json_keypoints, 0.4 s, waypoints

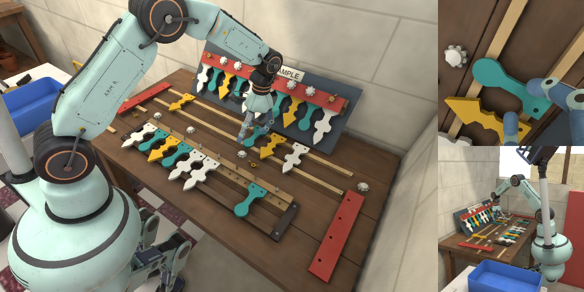R 478 -219 61, -10 0 -99, 99 -2 -10, 85, tips 0 -95 140, 24 14 147, -24 14 147. Base. Camera -143 -540 676, 55 43 -71, 60 -80 -2
{"arm": {"points": [489.6, -219.1, 180.3, 425.3, -217.4, 66.2, 529.7, -220.0, 55.6], "thumb": [0.0, -95.5, 140.4], "index": [24.3, 13.9, 146.9], "middle": [-24.3, 13.8, 147.2]}, "base": [0.0, 0.0, 0.000]}

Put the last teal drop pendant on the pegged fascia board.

{"arm": {"points": [484.9, -223.2, 145.4, 423.6, -221.9, 29.7, 528.4, -221.6, 21.9], "index": [24.4, 14.0, 146.9], "middle": [-24.1, 14.2, 147.4]}, "base": [0.0, -0.2, 0.000]}
